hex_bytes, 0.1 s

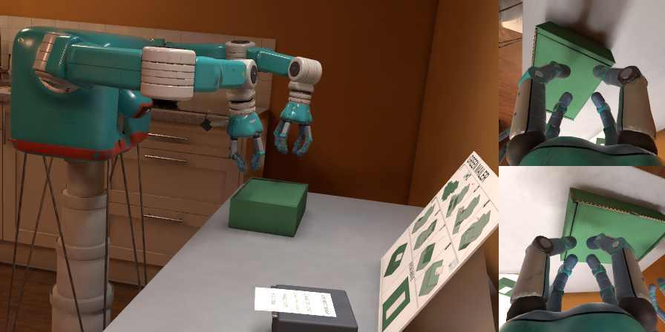R 21 273 1312, 18 97 14, 65 -22 73, 23, tips 0 -18 123, 17 0 123, 0 18 123, -17 0 123. L 135 264 1515, -9 99 -7, 55 10 83, 42, tips 0 28 123, 28 0 123, 0 -28 123, -28 0 123. Base. Camera 433, 2 21 98, 100 -9 0

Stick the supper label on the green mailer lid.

7547257D880C780743CB88008008008008008008008008008008008007D67F27FC7B47FB89CAA6800800800800800800800800800800800800800800800
